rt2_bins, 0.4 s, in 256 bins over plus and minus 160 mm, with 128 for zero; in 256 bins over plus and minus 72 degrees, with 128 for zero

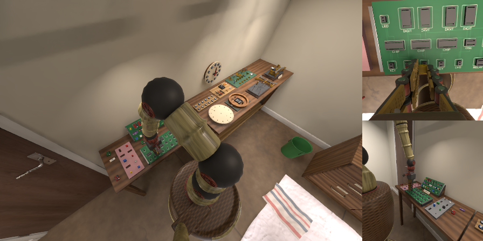R 416 58 84, 0 0 -100, -2 -100 0, 15. Base. Camera 33 145 959, 45 -38 -81, -64 -77 0

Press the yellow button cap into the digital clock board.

0 128 127 128 128 128 128 239 128 128 128
